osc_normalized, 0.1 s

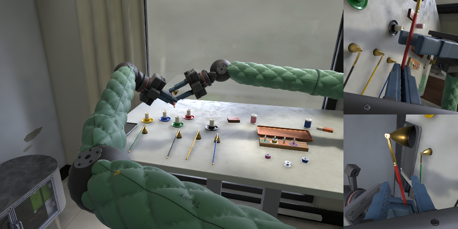R 1012 -88 177, 50 73 -46, -12 -47 -88, 34. L 975 -55 165, -27 -79 -56, -39 -44 81, 3. Camera 236 468 457, 77 -53 -36, -58 -82 -1

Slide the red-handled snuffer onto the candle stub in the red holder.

[-0.011, -0.014, 0.009, 0.000, 0.000, 0.000, 0.37, 0.000, 0.000, 0.000, 0.000, 0.000, 0.000, 1.00]
